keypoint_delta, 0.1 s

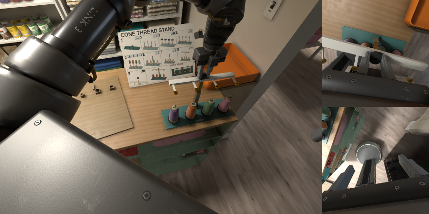R 346 254 91, 0 100 0, 87 0 -49, 110. L 178 429 475, -1 100 0, 97 1 24, 26. Base. Head 29 54. Camera 1523, 0 81 58, 100 0 0

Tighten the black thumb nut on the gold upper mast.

R500500500500500501500500501 L500500500474500485524500517 B500500500
